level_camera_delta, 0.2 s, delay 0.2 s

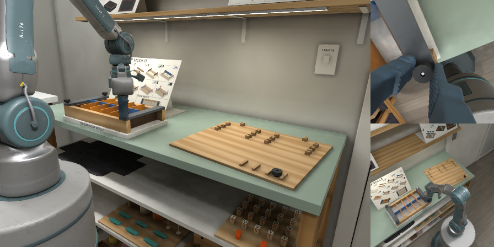R -224 262 931, 0 100 -1, 25 0 -97, 26. Base. Camera 359, 0 30 95, 100 -1 0

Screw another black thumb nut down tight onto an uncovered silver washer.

R489500502500600500474 B500500500
